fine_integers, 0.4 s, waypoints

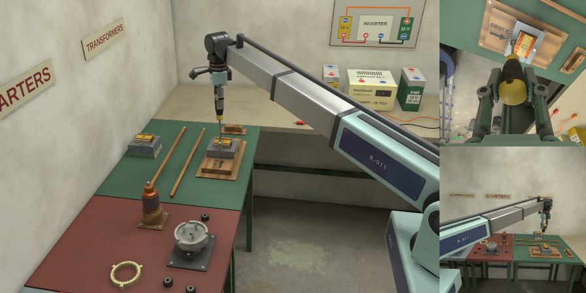R 678 -647 273, 0 0 -100, 40 -92 0, 33. Base. Camera 388 666 890, 19 -84 -51, -98 -20 -3
67835,-64698,27326,30756,6371,78,3257,0,0,0

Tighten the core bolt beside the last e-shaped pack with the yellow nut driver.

67893,-64696,26753,29370,-11020,62,21,11,0,0
